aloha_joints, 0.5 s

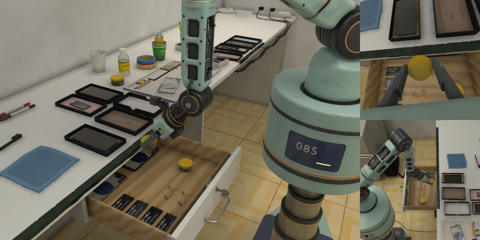R joints 54 54 4 125 -145 43 -4, 300 -454 886, 7 -66 -75, -99 -11 0, 50. Torso joints 262. Camera 980 46 1444, -75 -43 -50, -50 87 1
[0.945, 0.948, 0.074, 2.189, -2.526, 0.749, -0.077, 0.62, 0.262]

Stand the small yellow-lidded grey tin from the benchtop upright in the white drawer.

[0.937, 1.231, 0.087, 2.058, -2.588, 0.882, 0.009, 0.50, 0.262]
